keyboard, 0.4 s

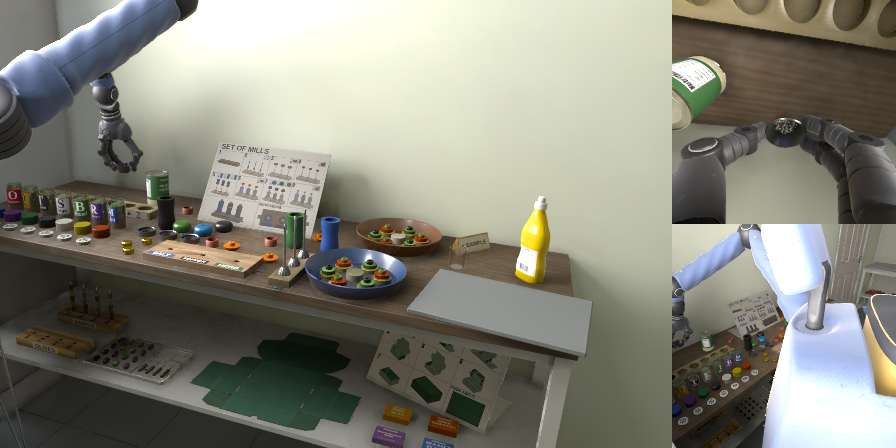R -707 460 1917, 4 94 32, -96 -4 26, 42, tips 0 -32 177, 15 32 178, -15 33 178. Base. Camera 577, 1 32 95, 100 -5 0

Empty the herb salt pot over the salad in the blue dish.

> d33 r75 s26 k1 e13 j3 x15
